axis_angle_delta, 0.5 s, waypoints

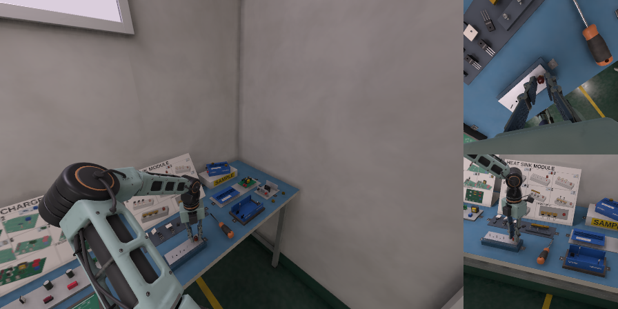R 378 -327 911, 0 0 -100, -69 -72 0, 22. Base. Camera -33 55 1569, 46 -78 -42, -86 -50 0

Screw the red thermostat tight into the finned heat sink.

position: 0.0 0.0 0.0; rotation: -0.01 0.00 1.00 60.4
base: 0.0 0.0 0.0
